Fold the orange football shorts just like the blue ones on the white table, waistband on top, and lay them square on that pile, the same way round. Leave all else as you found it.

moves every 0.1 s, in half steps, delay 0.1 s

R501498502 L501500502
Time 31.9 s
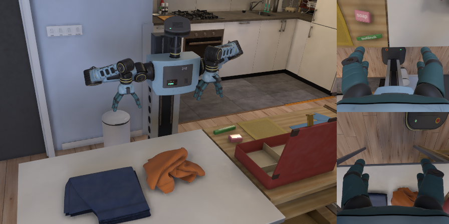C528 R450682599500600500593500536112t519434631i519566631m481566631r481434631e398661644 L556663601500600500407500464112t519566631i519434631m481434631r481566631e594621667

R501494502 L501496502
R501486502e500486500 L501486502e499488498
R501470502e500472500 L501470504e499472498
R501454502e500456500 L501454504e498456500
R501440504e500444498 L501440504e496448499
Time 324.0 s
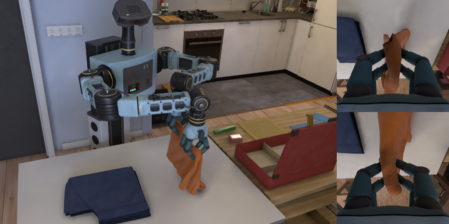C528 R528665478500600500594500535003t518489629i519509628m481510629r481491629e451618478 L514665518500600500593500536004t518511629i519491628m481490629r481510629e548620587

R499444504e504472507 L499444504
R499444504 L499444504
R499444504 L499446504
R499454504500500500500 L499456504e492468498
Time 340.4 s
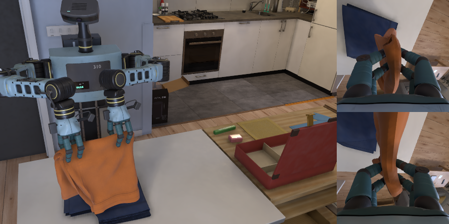C528 R428649445513597479555476420003t518489629i519509628m481510629r481491629e356610497 L463650468513597480556476421003t519510628i519491628m481491629r481510629e492610546

R520500495495514497500 L531498475495514497500
R517500496495514497500 L528500478493514496500
R516500496493514496500 L526500480493514496500
R514498495493514496500 L521500481493514496500
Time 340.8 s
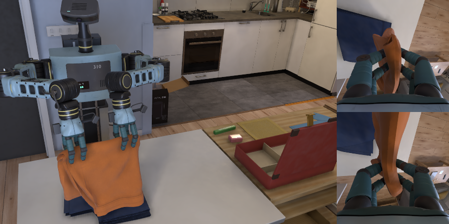C528 R431650444513596476549472417003t518489629i519509628m481510629r481491629e359610497 L468650463513596476550473418003t519510628i519491628m481491629r481510629e492611546

R511500497495514497500 L519500484495514497500
R509500498494512499500 L514500487495512497500
R509500498496508499500 L513500489
R508500500496506499500 L511500490496506499500
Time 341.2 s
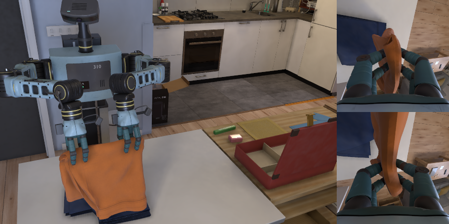C528 R433650443512595472542469415003t518489629i519509628m481510629r481491629e360610497 L471650460513595472543470415003t519510628i519491628m481491629r481510629e492611546

R506502500 L510502492
R506504500498504500500 L510504492498504500500
R504504499498504500500 L510504492499504498500
R504504499498506500500 L508504494497506497500
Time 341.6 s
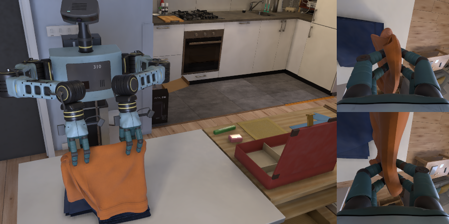C528 R434651442512595471540468414003t518489629i519509628m481510629r481491629e362611497 L473651458512595471541469415003t519510628i519491628m481491629r481510629e492612546

R504504499 L508504494
R504506501496504499500 L505506495496504499500
R504506501496504499500 L505506497498504500500
R501506502496504499500 L502506499498504500500
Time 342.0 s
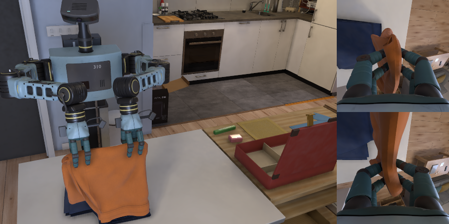C528 R435652441512594469538467414003t518489629i519509628m481510629r481491629e363611497 L474652457512594469539467414003t519510628i519491628m481491629r481510629e492612546

R500506502499504498500 L502506500498506500500
R499504504
hold
R499500504500502500500
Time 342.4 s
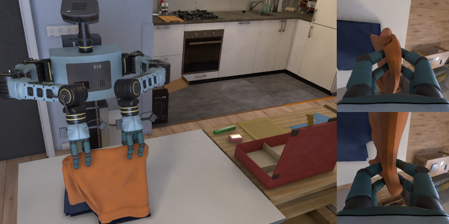C528 R435653441512594468536466413003t518489629i519509628m481510629r481491629e363612497 L475653456512594468537466413003t519510628i519491628m481491629r481510629e492613546

hold
hold
hold
hold
hold
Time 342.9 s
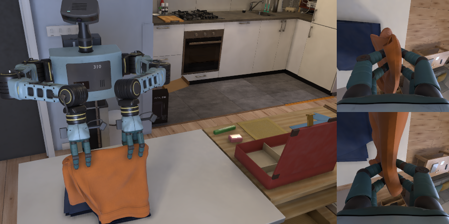C528 R435653441512594468536466413003t518489629i519509628m481510629r481491629e363612497 L475653456511594468537466413003t519510628i519491628m481491629r481510629e492613546

R497496503 L499498506
hold
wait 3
R502500490496500499500 L504498491497500497500
R507502479494500499500 L509500480495500497500
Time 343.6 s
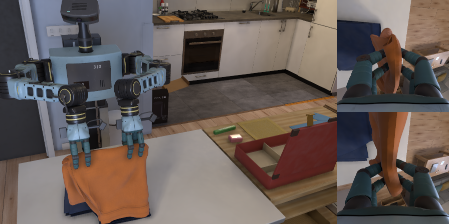C528 R435653441512594468536466413003t518489629i519509628m481510629r481491629e363612497 L475653456511594468537466413003t519510628i519491628m481491629r481510629e493613546

R512506470492500498500 L512504470493500496500
R514508469492500498500 L514508469490500498500
R514508471490502498500 L514508471490500498500
R513508474491502496500 L513510474490500498500
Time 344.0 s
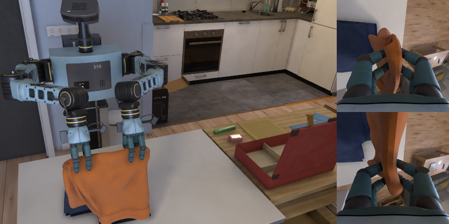C528 R437654437512593465536463414003t518489629i519509628m481510629r481491629e366613498 L476654452513593465536463414003t519510628i519491628m481491629r481510629e489614544

R509510480491500496500 L509510480491502496500
R508512484491500496500 L508512484491502496500
R505514489490500498500 L507514489491500496500
R504516493490500498500 L506516493491500496500r500464474
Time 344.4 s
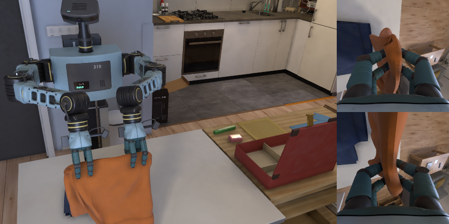C528 R439656433514591461535459416003t518489629i519509628m481510629r481491629e368614498 L478656447514591461535459416003t519510628i519491628m481491629r481510629e488615544

R502518499492500498500 L504518499
R501518502e496504501 L503518503494500499500
R499522506494502499500i500466475m500464474 L500520506496502499500
R498524508 L500524506496502499500
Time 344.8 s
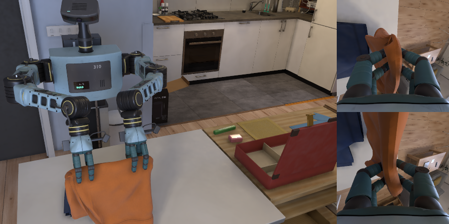C528 R440659431515589458534455418003t518489629i519509628m481510629r481491629e367616497 L479659446516589458535455418003t519510628i519491628m481491629r481510629e489617544

R498526508 L500526508496502499500
R498528508497500497500 L500530508
R498530508 L498530508496500499500
R498532510 L498530508496500499500
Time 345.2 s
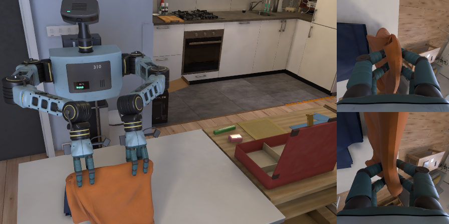C528 R440663432516588456533453418003t518489629i519509628m481510629r481491629e366617497 L479663446516588456534453419003t519510628i519491628m481491629r481510629e492619545

R497532512498502500500 L498530510
R495532513496502499500 L497532512
R494534515 L497534514498502500500
R494536517 L496536517
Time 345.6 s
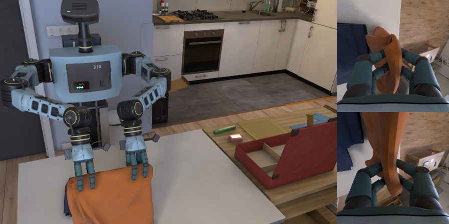C528 R440669433516588454533452419003t518489629i519509628m481510629r481491629e364619496 L479669447516588454534452419003t519510628i519491628m481491629r481510629e494621546

R493536521 L493536521496500499500
R490536522498500500500 L492538525
R489536526 L491536529
R489536528498500500500 L491536529
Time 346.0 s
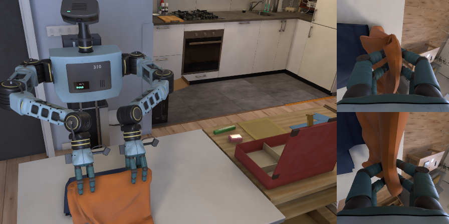C528 R439675435516587453532451419003t518489629i519509628m481510629r481491629e361621496 L478675450516587453534450420003t519510628i519491628m481491629r481510629e497624547

R488534530 L488534530499502498500
R488532530498500500500e482506499 L488534530
R488530532498500500500 L488530532
R488528532 L490528532498500500500
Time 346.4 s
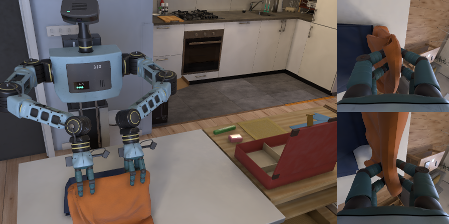C528 R437681440517586452532450420003t518489629i519509628m481510629r481491629e357623495 L477681454517586452533449420003t519510628i519491628m481491629r481510629e500626549

R488524532499500498500 L489524534
R488522532 L489522534498500500500
R487520534498500500500 L487520534498500500500
R487520536498500500500 L487520536
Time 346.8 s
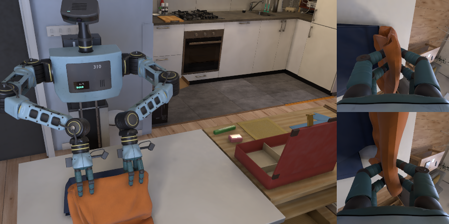C528 R435685444517586452532449420003t518489629i519509628m481510629r481491629e354624495 L475685459517586451533448421003t519510628i519491628m481491629r481510629e503628552

R486518538 L486518538498500500500
R486518538498500500500 L486516540
R486516540 L485516542498500500500
R485514542498500500500 L483514541
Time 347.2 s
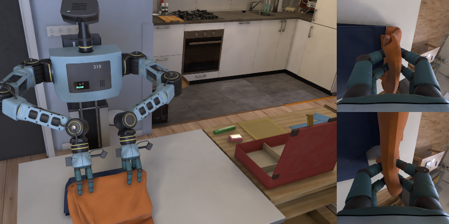C528 R433689450518585451532448421003t518489629i519509628m481510629r481491629e350625495 L473688464518585450533447422003t519510628i519491628m481491629r481510629e506629554

R483514543498502500500e481500501 L483514543498500500500
R482512545e481496501 L482512545
R482510547498502500500 L484512545
R482508545498500500500 L484510545498500500500
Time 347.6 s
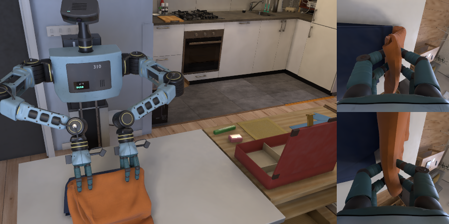C528 R430691456518585450532447422003t518489629i519509628m481510629r481491629e347625495 L470691471518584449533446422003t519510628i519491628m481491629r481510629e509630556

R487504534 L487506534
R493502519
hold
hold
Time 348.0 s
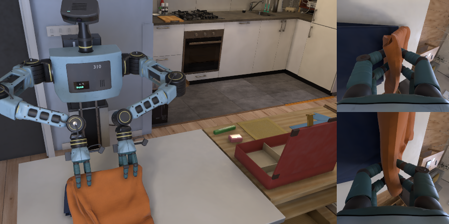C528 R428692462518584449532446422003t518490629i519509629m481510629r481491629e345625496 L468692476518584449533446423003t519510628i519491628m481491629r481510629e511630558

hold
hold
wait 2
L500498500
hold
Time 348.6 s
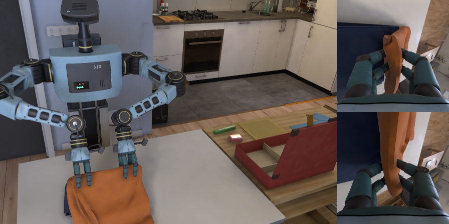C528 R428692462518584449532446422003t518490629i519509629m481510629r481491629e345626496 L468692476518584449533446423003t519510628i519491628m481491629r481510629e511630558

hold
hold
R494504515498500500500 L495502513
R491508527496500499500 L491508527499500498500
R487512536 L489512536497500497500e505502505
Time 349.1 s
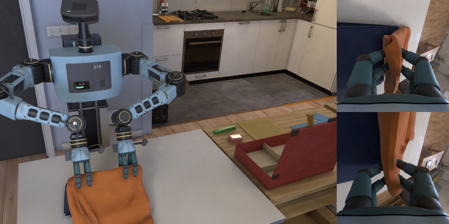C528 R428692462518584449532446422003t518490629i519509629m481510629r481491629e344626496 L468692476518584449533446423003t519510628i519491628m481491629r481510629e511631558

R486514538497500497500 L486514540e508502508
R486516538497500497500 L486514538496502499500e506506508
R486516538 L486516538496500499500e506510508
R486516538496502499500 L487516536496500499500e506510508
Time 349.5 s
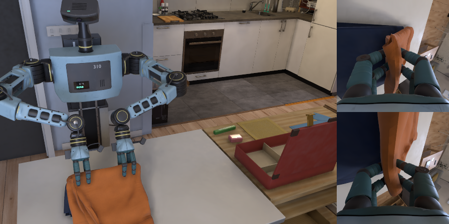C528 R426695467519583447531444423003t518490629i519509629m481510629r481491629e342627496 L466695482519583447532444424003t519510628i519491628m481491629r481510629e512631559

R486516538496502499500 L486516538e503510505
R489516536 L489516536496500499500e503508505
R489516536496500499500 L489516536
R487516536496500499500 L489516534496500499500
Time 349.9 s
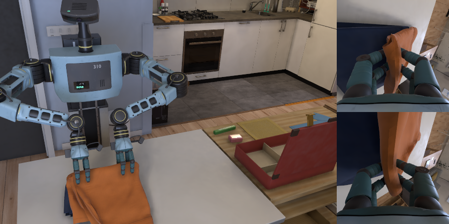C528 R424698473519582446530442424003t518490629i519509629m481510629r481491629e341628496 L464697487519582446532443425003t519510628i519491628m481491629r481510629e513632561

R487516536 L487516536
R487516534496500499500 L487516534497500497500
R489516534496500499500 L487518534
R489518534 L489518534497502497500
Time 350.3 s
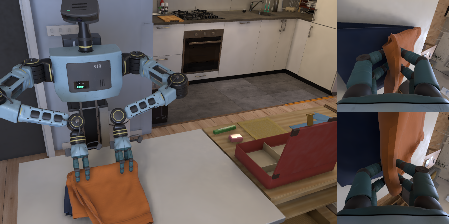C528 R422700478519581444530441425003t518490629i519509629m481510629r481491629e340631497 L462700492520581444532441426003t519510628i519491628m481491629r481510629e513634562

R490518532497500497500 L489518534496500499500
R490518532497500497500 L490518532496500499500
R490518532496500499500e502512500 L490518532496500499500
R490518530496500499500e506508500 L490518530
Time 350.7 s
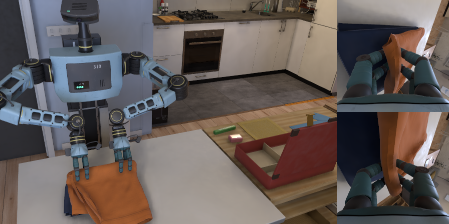C528 R420703483520579443530439426003t518490629i519509629m481510629r481491629e340633497 L460703497520579443531439427003t519510628i519491628m481492629r481510629e514637562

R491516529496500499500 L491516529497500497500
R491516527496500499500 L491516527
R491514527 L489514526496500499500
R490514524 L492514525
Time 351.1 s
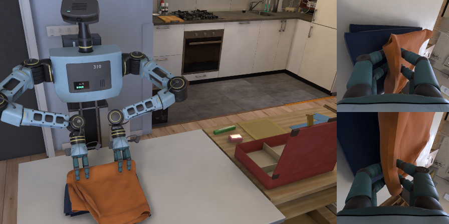C528 R419706487521578441529437428003t518490629i519509629m481510629r481491629e340635497 L459706502521578441531438428003t519510628i519491628m481492629r481510629e513639563

R490514524498500500500 L492514525496500499500
R492514523496500499500 L492514523
R492514523 L490514522
R492514523 L493514521498500500500
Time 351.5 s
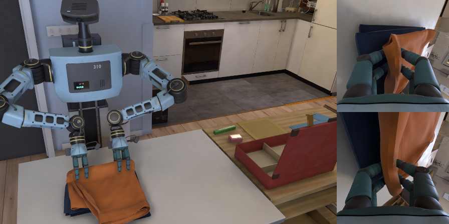C528 R417709491521577440529436429003t518490629i519509629m481510629r481491629e341637497 L457709505521577440530436429003t519510628i519491628m481492629r481510629e513641563

R493512521498500500500 L493514521
R493512519496500499500 L493512521497500497500e495506497
R493510519 L493510519
R495508513 L495506513
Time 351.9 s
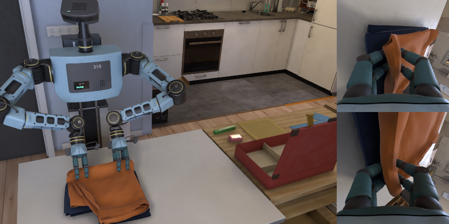C528 R416711494521576439529435429003t518490629i519509629m481510629r481491629e341639498 L456711508522576439530435430003t519510628i519491628m481492629r481510629e513643563

R496504509
hold
hold
hold
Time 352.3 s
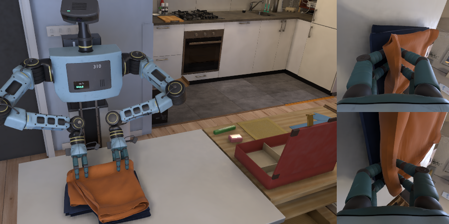C528 R416712495522576438529435430003t518489629i519509629m481510629r481491629e341640498 L456712510522576439530435430003t519510628i519491628m481492629r481510629e512644563

hold
Rt501523487i500467476m500465475r500533476 Lt499478487i500532476m500532476r500465475
Rt501513493i500479487m500477486r500521487 Lt499487494i500521488m500521488r500477487
Rt501497500i500500499m500499498r500500499 Lt500503500i500499499m500499499r500499498
Rt500488502i500513502m500512502r500487502 Lt500512503i500486503m500486503r500512502
Rt500487503i500516503m500514503r500485503 Lt500513503i500484503m500485503r500514502
Rt500488502i500517503m500515502r500485502 Lt500513502i500484502m500485502r500514502
Rt500489502i500508501m500507501r500492501 L500500502t500505501i500493501m500493501r500507501
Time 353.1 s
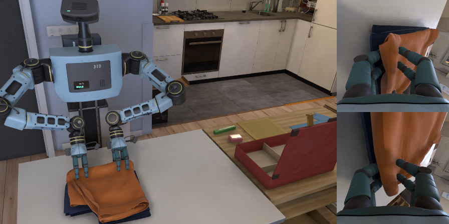C528 R416712496522576438529435430018t518483629i519517630m481517630r481482630e341640498 L456712510522576439530435430021t519520631i519482630m481482631r481518630e512644563

Rt500490502i500502500m500502500 Lt500501500i500494501m500495500r500501500
Rt500491502i500498500m500499500 Lt500498500i500495501
R500502502t500491502r500497501 L500500502
R499500504t500491502m500499500 L499498504
Rt500491502 Lm500497501
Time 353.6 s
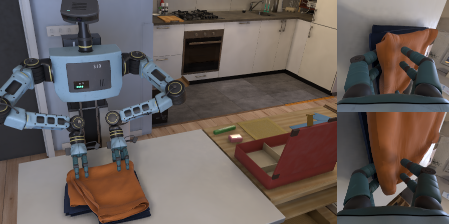C528 R416712496522576438529435430029t519478631i519523631m481524631r481477631e341640498 L455712510522576438530435430029t519524631i519478630m481477631r481524631e512644563

R499500506t500491502 L499498504i500495502
R497500505t500491502 L499496506
R497498505
R497498505t500491501r500501500 L497496505i500495501
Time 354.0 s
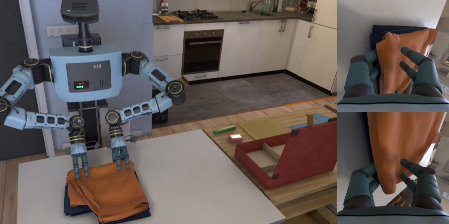C528 R416711496522576438528435430030t519477631i519523631m481523631r481475632e341640498 L455711510522576438529435430030t519524631i519477631m481476631r481523631e512644563

R499498506 L497496503
R499496506 L497494505m500500501
Rt500494501 Lm500502500
R499498504 L499496504i500498500
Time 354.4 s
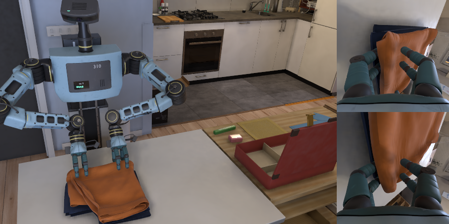C528 R415711497522576438529435430033t519473632i519523631m481523631r481476632e341640498 L455711511522576439530435430033t519524631i519475632m481474632r481523631e512643563

Rt500503499i500495499m500495499r500506498 Lm500502499
Rt500508498i500489497m500490497r500512497
Rt500511497i500486496m500486496r500515496 L500498502i500501500
R500498502i500490497m500490497r500510497
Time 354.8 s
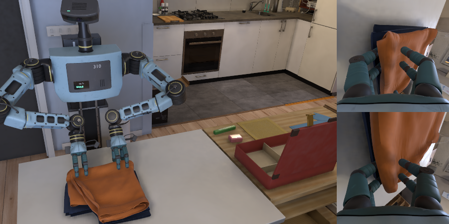C528 R415711497522576438529435430024t519477630i519517630m481518630r481482630e341640498 L455711511522576439530435430033t519524631i519474632m481477631r481523631e512643563

Rt500504499i500497499m500496499r500504499 Li500501500
Rt500501501i500501501m500500501r500499501 Li500502500
Rm500501501
Rt500499501i500502501m500502501r500498501
Ri500502501m500501501r500499501
Ri500502501m500501501r500499501
Rm500501501r500499501
hold
Ri500501501
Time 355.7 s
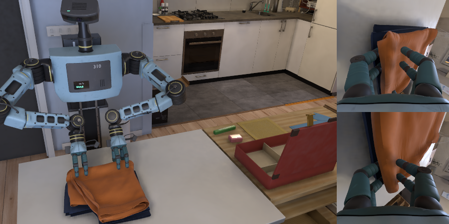C528 R415711497522576438529435430016t519482630i519515630m481516630r481485631e341640498 L455710511522576439530435430031t519524631i519476632m481477631r481523631e512643563

Rm500501500r500499500
Ri500501501
hold
hold
Rt500499501
hold
hold
hold
Rt500501500
hold
hold
hold
Rm500499500r500501500
hold
hold
hold
hold
Rt500501500
Ri500499500
hold
hold
hold
Rr500501500
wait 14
R499496504 L499496504t500501500m500499500r500501500
R499492504t500499500i500501500m500501500r500499500 L499492506i500499500
R499490506t500496500i500506500m500506501r500494500 L498490508
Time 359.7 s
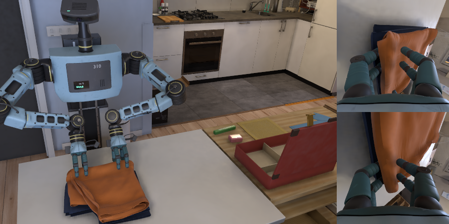C528 R415711497522576438529435430016t519482631i519515631m481515630r481485631e341640498 L455710511522576439530435430031t519524631i519476632m481477631r481523631e512643563

R498490508t500495500i500507500m500507501r500493500 L498490508t500503500i500497500m500497500r500503500
R498490510t500492500i500511500m500511500r500489500 L498492508
R496492509t500496500i500506500m500506500r500494500 L496492509t500504500i500496500m500495500r500505500
R495492511t500494500i500508500m500508500r500492500 L495492511
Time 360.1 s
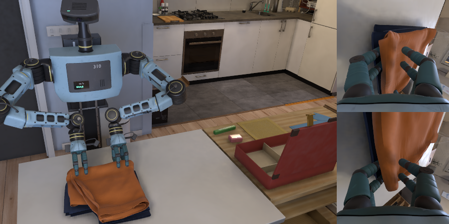C528 R415709498522576438529435430028t519477631i519521631m481522631r481479631e341640498 L455709512522576438530435430036t519526631i519474632m481474631r481526631e512643563

R495492511t500495500i500506500 L495492513501500502500t500504500i500495500m500495500r500505500
R497492514502500500500t500494500i500507500m500506500r500494500 L495492513
R496492515t500495500i500505500m500505500r500495500e502496499 L497494514t500505500i500495500m500496500r500505500
R494494515t500496500i500505500m500505500r500495500e502494499 L496494515m500497500
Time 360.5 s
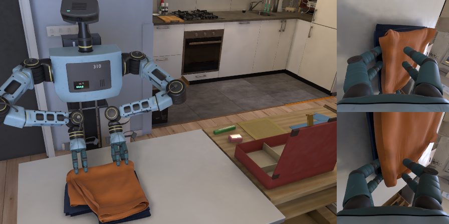C528 R414708499522576438529435430042t519470631i519529631m481529631r481471631e340639498 L454708514522576439530435430044t519530631i519470632m481469631r481530631e513643563

R494494515t500495500i500505500m500506500r500494500 L494494515t500505500i500495500m500495500r500505500
R494494515 L494492515
R494494515502500500500t500496500i500505500m500505500r500495500 L494492515502500500500t500504500i500495500m500495500r500504500
R494494515t500497500 L494492515r500503500
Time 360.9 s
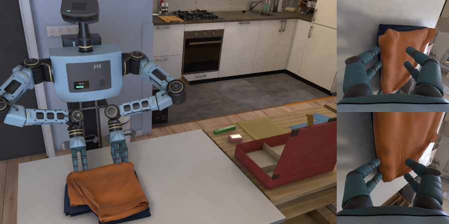C528 R413707501522576439529435429053t519465631i519534631m481535631r481465631e340639498 L453707516522576439530435430054t519535631i519465632m481465631r481535631e513643564

R494492515t500496500i500505500m500504500r500496500 L494494515504500501500t500504500i500496500m500496500r500504500
R496492515502500500500 L494494515
R496492515504500501500t500496500i500505500m500504500r500495500 L494494515t500504500i500496500m500496500r500505500
R494494515 L494492515502500500500
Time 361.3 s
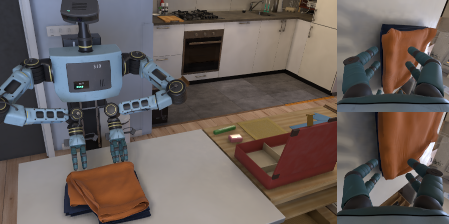C528 R413706504521577440529436429061t519461631i519539631m481539631r481462631e340639498 L452706518521577440531437429061t519539631i519461632m481461631r481538631e513643564

R494492515504500501500t500496500i500505500m500505500r500495500 L494492515504500501500t500504500i500495500m500495500r500505500
R494492515i500503500 L494492515
R495490513503500503500t500497500i500503500m500504500r500497500 L495490513504500501500t500503500m500496500r500503500
R495488511505500503500 L497486512506500501500m500498500
